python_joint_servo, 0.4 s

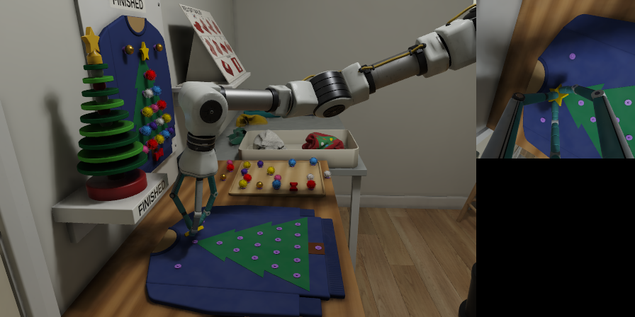R joints 68 3 -54 51 -138 90 43, 712 37 874, 20 -3 -98, -97 12 -21, 11, tips 0 0 197, 15 6 198, -17 8 199. Torso joints 387. Base. Camera 466 717 1281, 17 -93 -32, -98 -16 -6
arm.servo_j([1.182, 0.059, -0.947, 0.885, -2.417, 1.567, 0.748])
arm.gripper.move(0.011)
arm.move_thumb(0.000, 0.000, 0.197)
arm.move_index(0.015, 0.006, 0.198)
arm.move_middle(-0.017, 0.008, 0.199)
torso.move(0.387)
base.move(0.000, 0.000, 0.000)

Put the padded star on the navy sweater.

arm.servo_j([1.147, 0.178, -1.086, 1.204, -2.507, 1.629, 0.930])
arm.gripper.move(0.000)
arm.move_thumb(0.000, 0.004, 0.195)
arm.move_index(0.004, 0.003, 0.194)
arm.move_middle(-0.005, 0.003, 0.195)
torso.move(0.386)
